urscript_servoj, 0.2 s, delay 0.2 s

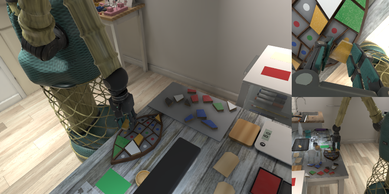R joints 149 9 -14 130 1 -18 69, 540 -360 65, 0 1 -100, -100 -6 0, 42. Torso joints 531. Camera 867 -812 668, -34 68 -65, 93 36 -10
servoj([2.6053, 0.1511, -0.2470, 2.2695, 0.0260, -0.3159, 1.2016])
rq_move(160)
set_torso([0.531])

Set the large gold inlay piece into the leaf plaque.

servoj([2.5845, 0.1569, -0.2863, 2.2715, 0.0724, -0.2870, 1.2482])
rq_move(174)
